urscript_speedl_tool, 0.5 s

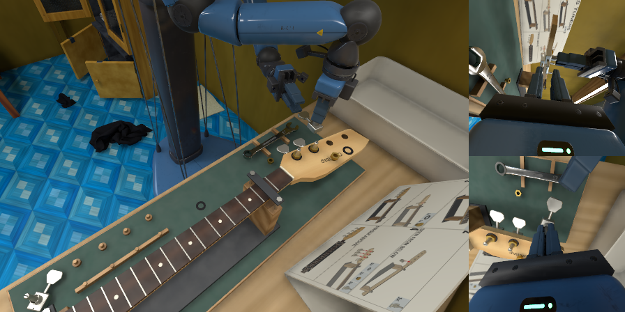R 231 433 478, 0 100 0, 54 0 84, 7. L 198 471 562, 27 0 -96, 0 -100 0, 20. Base. Camera 605, 4 78 62, 100 -6 0

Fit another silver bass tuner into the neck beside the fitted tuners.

speedl(in_tool([-0.002, 0.000, 0.001, 0.00, 0.00, 0.00]), a=5) # right
rq_move(255) # right
speedl(in_tool([0.000, 0.001, 0.067, 0.00, 0.00, 0.00]), a=5) # left
rq_move(202) # left
set_base([0.000, 0.000, 0.000])
